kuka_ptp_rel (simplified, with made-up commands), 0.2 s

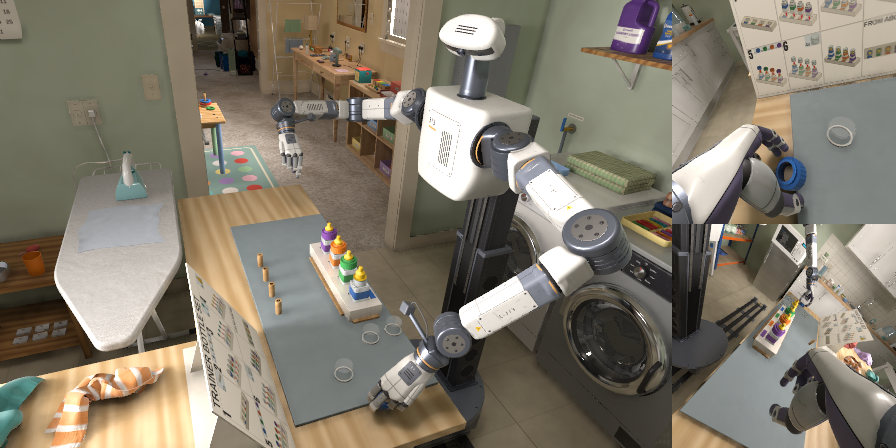R joints 33 71 -29 94 111 -88 -76, 450 -387 227, 0 1 -100, 0 100 1, 16, tips 15 25 124, 15 69 126, 6 43 74, -10 40 66, -22 39 59. L joints 70 80 -112 94 66 -16 59, 478 449 45, -1 -37 -93, -93 -32 14, 62, tips 15 -8 125, 23 -85 126, 6 -85 126, -10 -41 66, -21 -39 59. Torso joints 830. Base. Camera 849 1027 866, -32 -80 -50, -94 35 4

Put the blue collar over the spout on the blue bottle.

R: PTP_REL {A1 -0.20, A2 0.23, A3 0.09, A4 0.19, A5 0.16, A6 0.15, A7 -0.05}
R: GRIP(15.5)
L: PTP_REL {A1 -2.47, A2 -0.99, A3 0.68, A4 -1.33, A5 -3.86, A6 2.32, A7 3.60}
L: GRIP(54.8)
L: SET_middle({middle_x 0.0, middle_y 1.1, middle_z 0.0})
